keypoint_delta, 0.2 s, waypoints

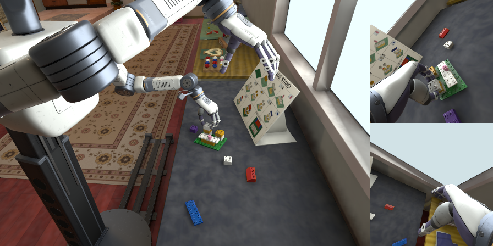R 139 244 572, 0 100 0, 95 0 -31, 96, tips 15 -12 123, 21 106 124, 4 106 125, -13 107 122, -28 104 102. L 72 667 947, -1 100 -2, -85 0 53, 32, tips 15 -22 124, 23 -69 125, 6 -69 125, -10 -41 56, -22 -42 51. Base. Camera 734, -3 57 82, 100 6 0

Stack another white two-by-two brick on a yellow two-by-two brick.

R500500500 L506477484489501515511501486t500508500i500491500m500491500r500500505l500502505 B500500500
